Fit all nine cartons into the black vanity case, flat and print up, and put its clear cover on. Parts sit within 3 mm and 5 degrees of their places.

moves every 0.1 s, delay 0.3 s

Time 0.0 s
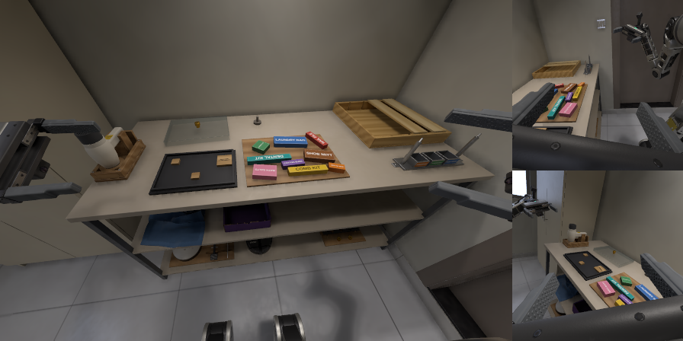C545 R565530295416507554547457578110e593590235 L431539304598507519516531406110e389575235 E495544

hold
B503500496
B509500484
B519499469
B528499454
R501501501 L501500502 B536498443
B541498434
R501500500 L501500501 B543497429
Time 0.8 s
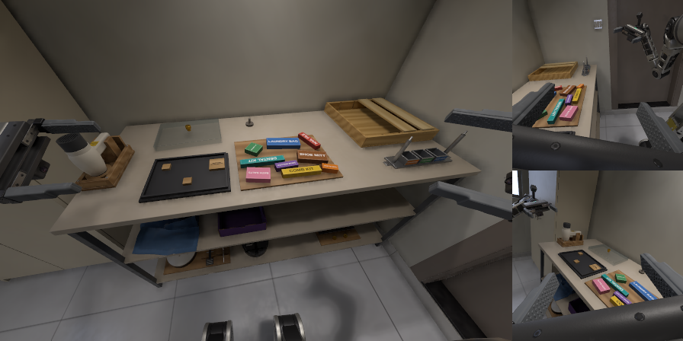C545 R565530295416507554547457577110e593590235 L431539304598507519516531406110e389575235 E495544

B544497428
B542497430
B539498436
B533498446
B525499458
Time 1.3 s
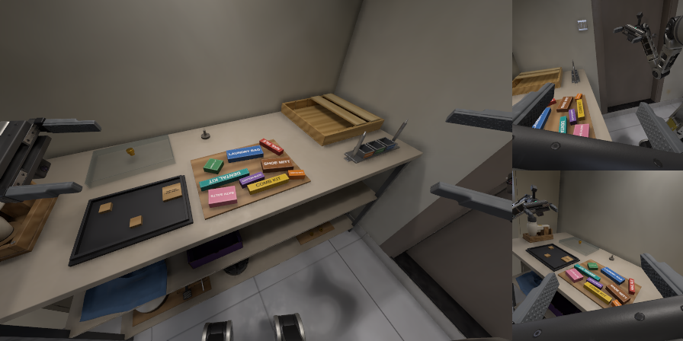C545 R565530295416507554547457578110e593590235 L431539305598507519516531406110e389575230 E495544

B516499472
R499500499 L499500498 B507500488
R499500500
hold
hold
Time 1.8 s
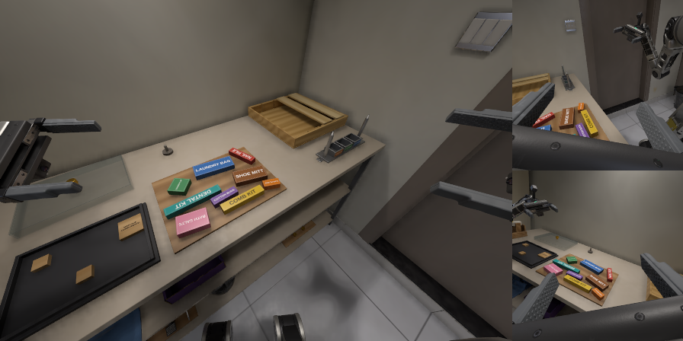C545 R565530295416507554547457578110e593589235 L431539305598507519516531406110e389575234 E495544

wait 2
E501500
E516500
E544500
E579499
E608499
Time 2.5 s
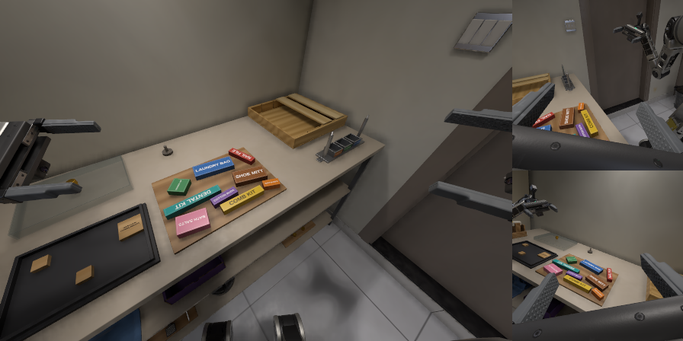C545 R565530295416507554547457577110e593590235 L431539305598507518515531406110e389575235 E496544

E625499
E626499
E609499
E577499
hold
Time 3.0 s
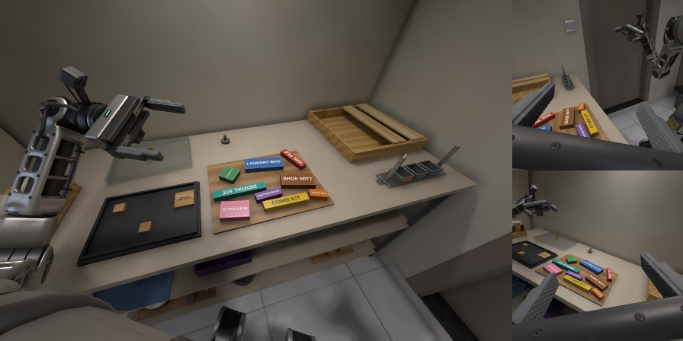C544 R586531265444507583573457553110e589590198 L467539325597507479477531408110e401575278 E519544

hold
hold
hold
hold
hold
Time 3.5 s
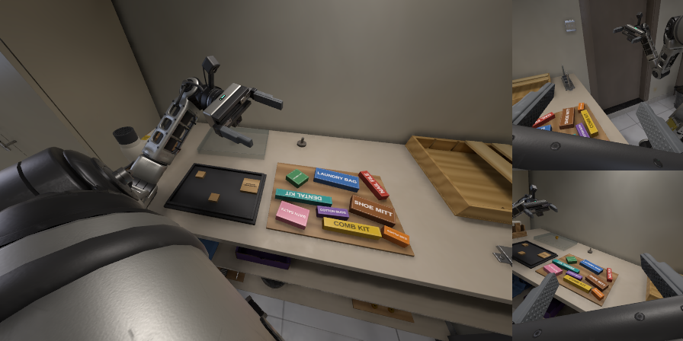C544 R594531228481507598588457520110e570590165 L508539331581507442443531424110e428575313 E542544

hold
L504510497500499502463
L509521495501497505500
L513532492501495510500
L515539491502494514500
L516543490502493516500
L517545490502492517500
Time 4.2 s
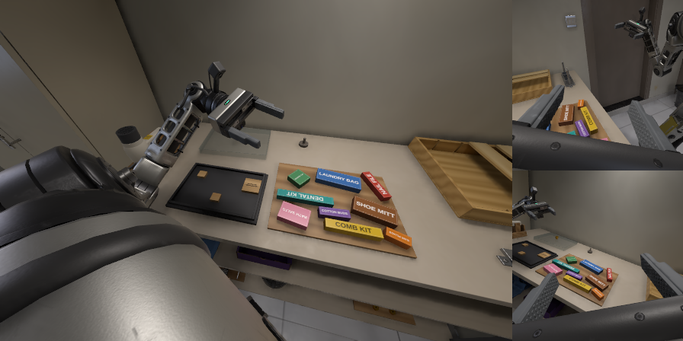C544 R594531227482507598588457519110e569590165 L510543329582510443443529423073e428576311 E542544

L517545490501492517500
L517545490501492517500
L516545490501492517500
L515544489500492517500
L514541490500492516500
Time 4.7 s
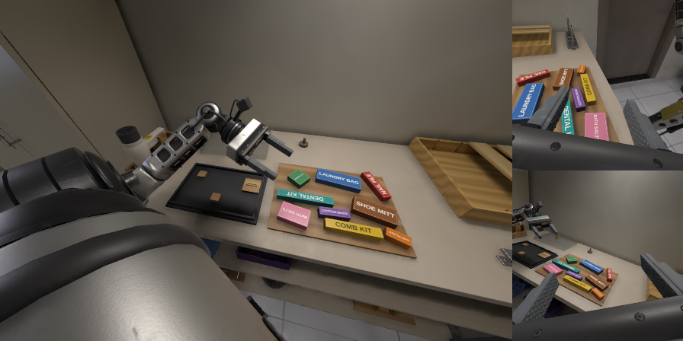C544 R594531227482507598588457519110e569590165 L520569324581538456448514416073e423576307 E542544

L513536492500493514500
L510528493500495509500
L508519495500498504500e507508496
L504510497
hold
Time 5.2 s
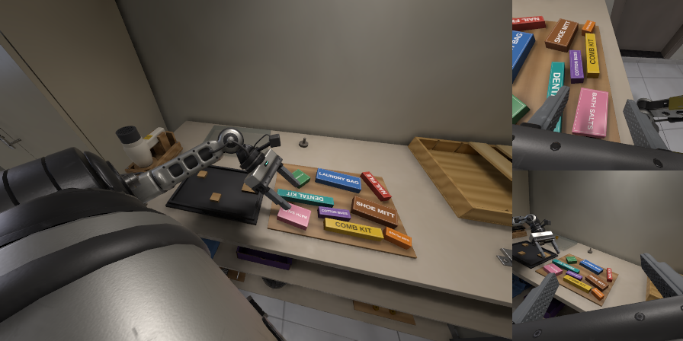C544 R594531227482507598588457519110e569590165 L527589319573559466457501410073e424576308 E542544

hold
L500500500
L501501500
L505504498
L509508497
L513513495
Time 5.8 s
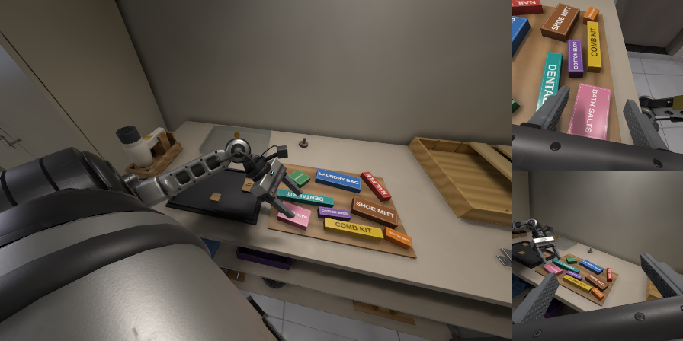C544 R594531227482507598588457519110e569590165 L529594317572561467458500409073e426578307 E542544

L514515495
L511517496
L506516497500499500500
L502514499
L500510500
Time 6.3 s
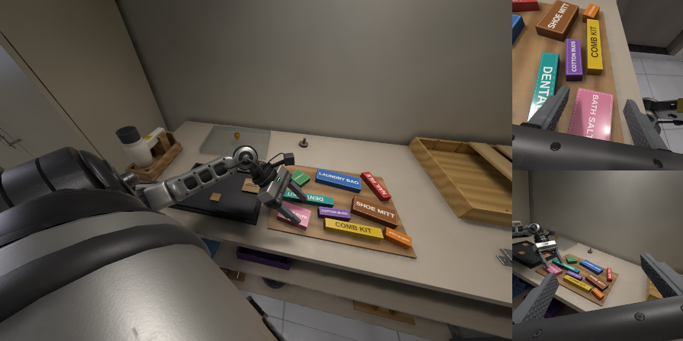C544 R594531227482507598588457519110e569590165 L534599315572561467458500409073e430581306 E542544

L500505500
hold
hold
L500500500500500501483
hold
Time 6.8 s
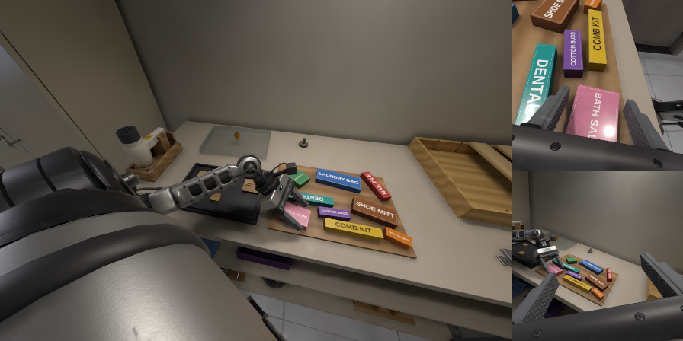C544 R594531227482507598588457519110e569590165 L536606315572561468459500409073e431583304 E542544

hold
hold
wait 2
L500484500
L498469501
L489464504
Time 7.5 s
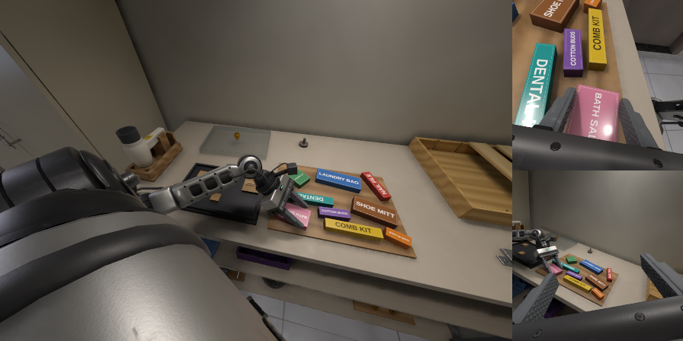C544 R594531227482507598588457519110e569590165 L536606315572562468459500409058e431583304 E542544

L478469506500498499500e481487503
L464478509500497500500e469484493
L455487511500497500500
L451494513500497500500
L449499513500496500500
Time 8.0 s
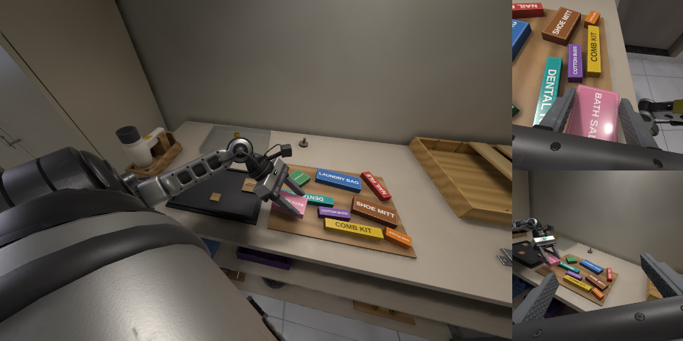C544 R594531227482507598588457519110e569590165 L529591317573562469461500408058e427578307 E542544

L449500513500496500500e472493466
L449501512500497500500
L449501512500497500500
L448501512499496500500
L448501511499496500500
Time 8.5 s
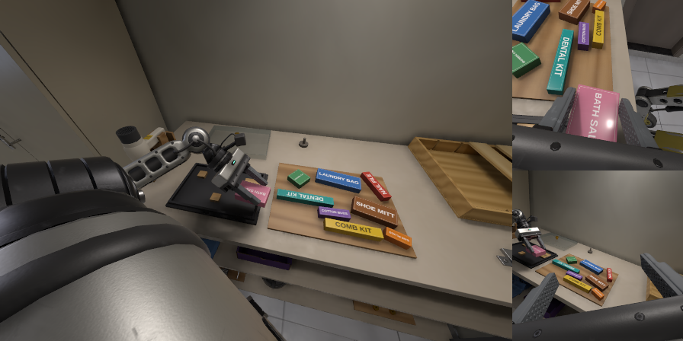C544 R594531227482507598588457519110e569590165 L503588323574562474467500406058e408570295 E542544

L448501511500496501500
L449503510500496501500
L451506509500497500500
L459512508500497500500
L469518506500497500500
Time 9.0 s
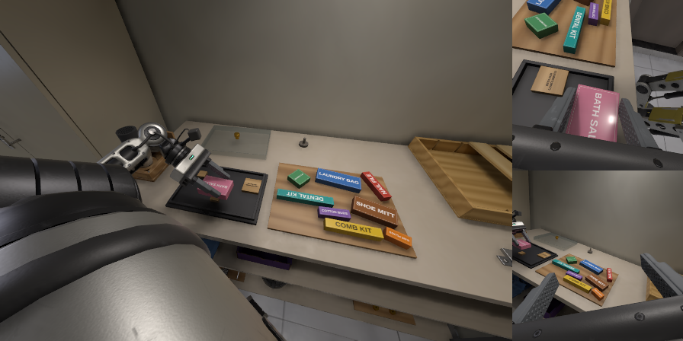C544 R594531227482507598588457519110e569590165 L475588330576562479474500404058e401568279 E542544

L481520503
L491518501
L498511501
hold
L500500500
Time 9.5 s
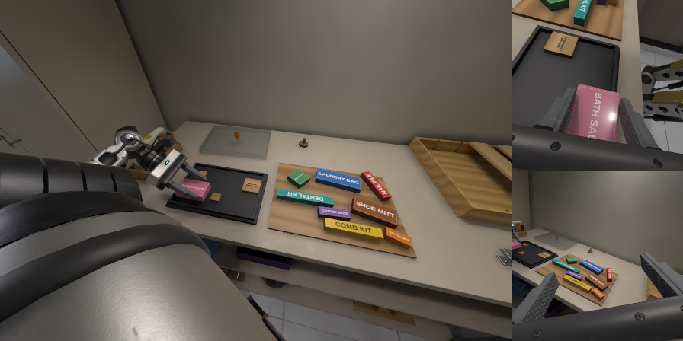C544 R594531227482507598588457519110e569590165 L459596333577562482478500402058e400568272 E542544

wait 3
L501501500
L502501501
L502502501
L500504500
L499506500
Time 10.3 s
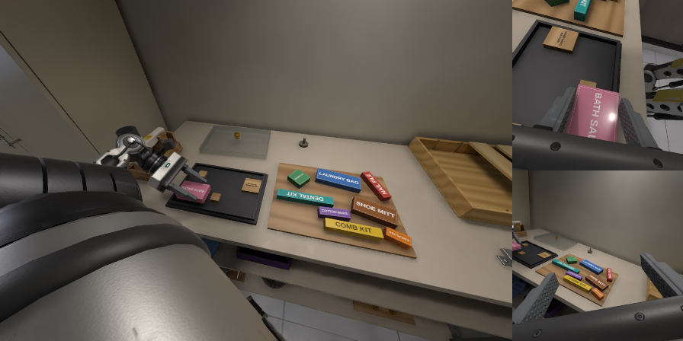C544 R594531227482507598588457519110e569590165 L459598333577562482478500402058e400569272 E542544

L499507501
L500508501
L500508500499500501500
L500508500
L500507499500500500500
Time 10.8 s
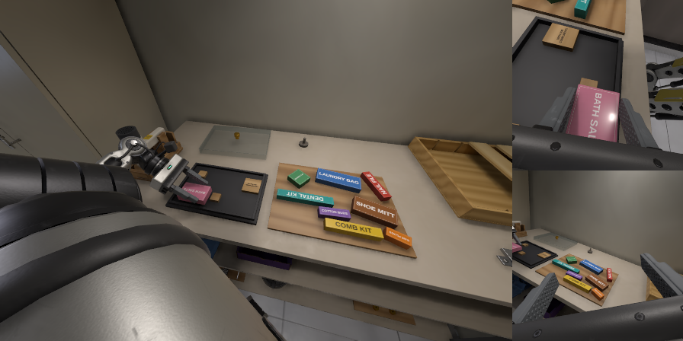C544 R594531227482507598588457519110e569590165 L459600333577562482478500402058e401570272 E542544

L500506499
L500504500
hold
hold
L500500500500500500512
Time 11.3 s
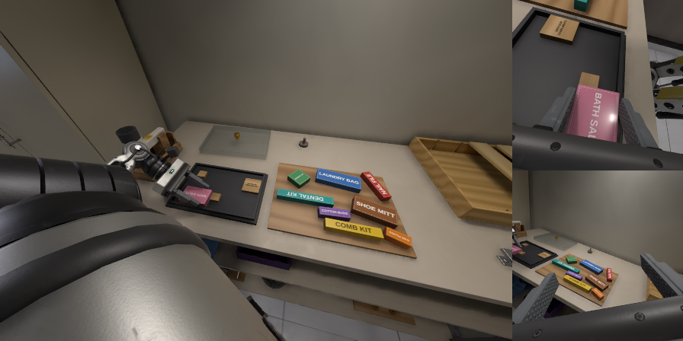C544 R594531227482507598588457519110e569590165 L459604333576562482478499402058e401570272 E542544

hold
hold
hold
L500499500
L500492500
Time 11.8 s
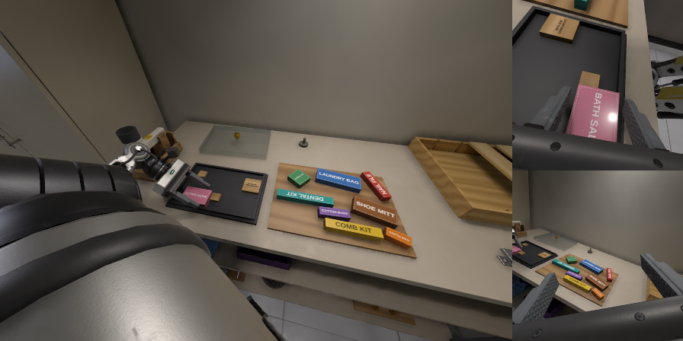C544 R594531227482507598588457519110e569590165 L459605333577562482478499402070e402570272 E542544

L500486500
L500485500
L500488499
L500493500
hold
hold
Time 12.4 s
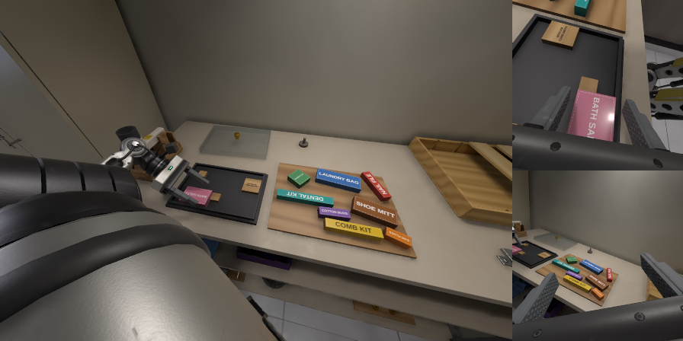C544 R594531227482507598588457519110e569590165 L459600333576562482478499402070e401569273 E542544

hold
L504491500500500500473
L510482500
L521480500
L533484501
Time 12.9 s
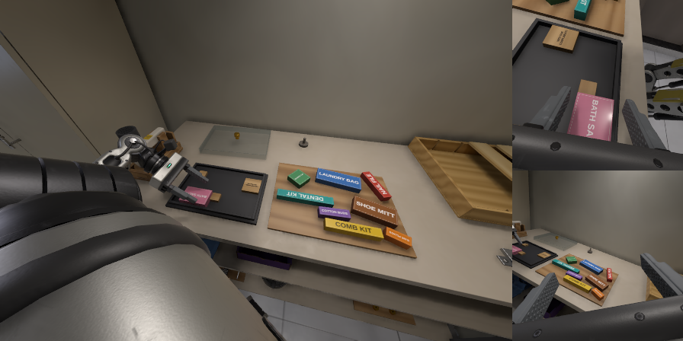C544 R594531227482507598588457519110e569590165 L459598333576562482478499402070e400569273 E542544

L543491501
L549496501
L552500501
L553503501
L553504501
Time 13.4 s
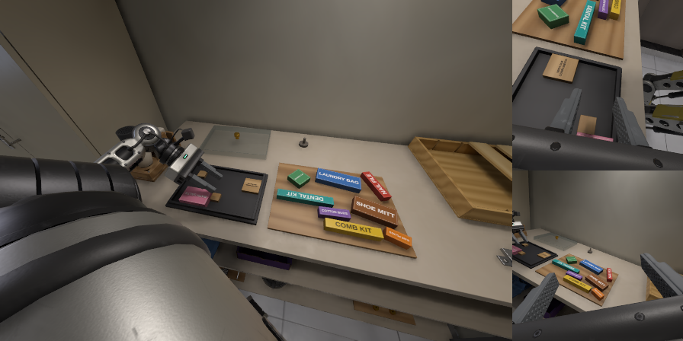C544 R594531227482507598588457519110e569590165 L478590333576562482478499403043e402569281 E542544

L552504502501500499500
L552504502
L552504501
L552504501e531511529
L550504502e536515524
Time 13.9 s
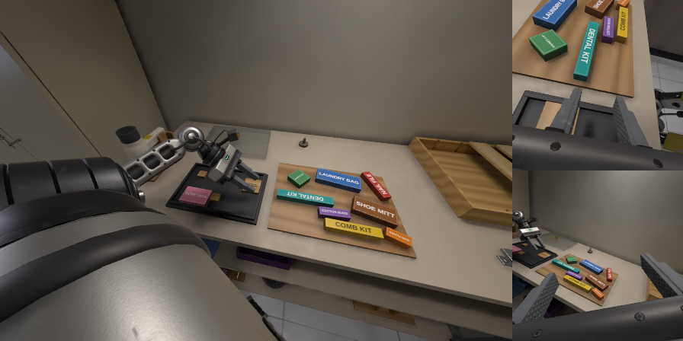C544 R594531227482507598588457519110e569590165 L503592334576562482477499403043e407570294 E542544

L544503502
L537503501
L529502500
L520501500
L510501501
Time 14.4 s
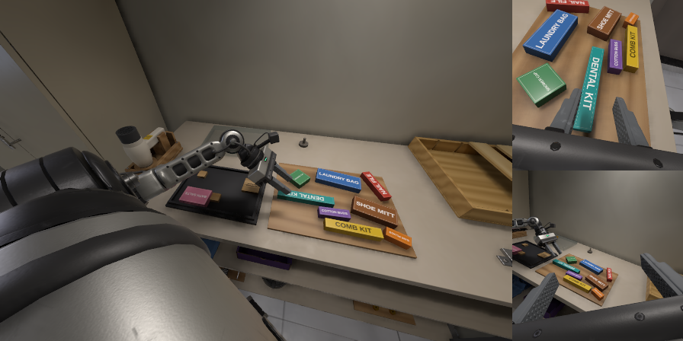C544 R594531227482507598588457519110e569590165 L529594334576562482477500403043e423575308 E542544

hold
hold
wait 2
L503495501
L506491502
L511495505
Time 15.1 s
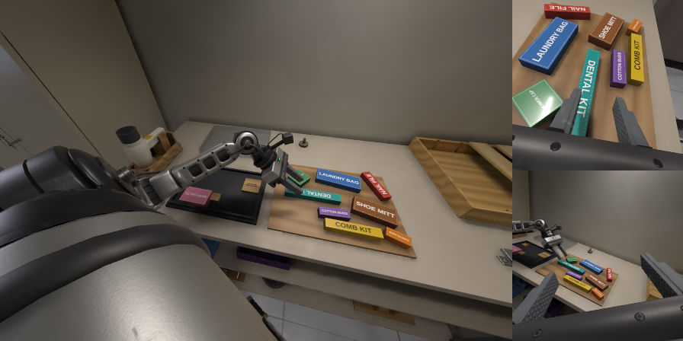C544 R594531227482507598588457519110e569590165 L536594334577562482478500403043e432578311 E542544

L514502506
L514506506
L510506504
L505504502
hold
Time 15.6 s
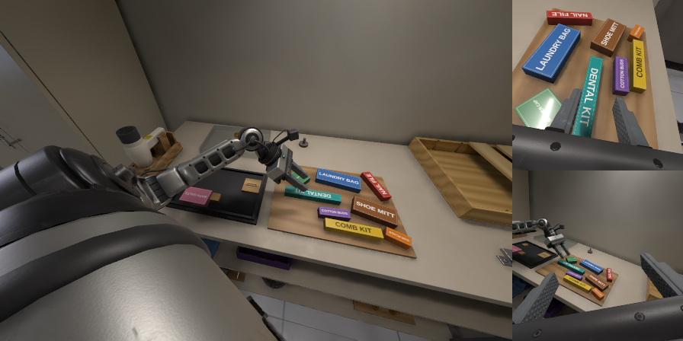C544 R594531227482507598588457519110e569590165 L541593336577562482478500403043e438579314 E542544

hold
hold
L505504500
L510508499
L514512497500500499500
L514515497
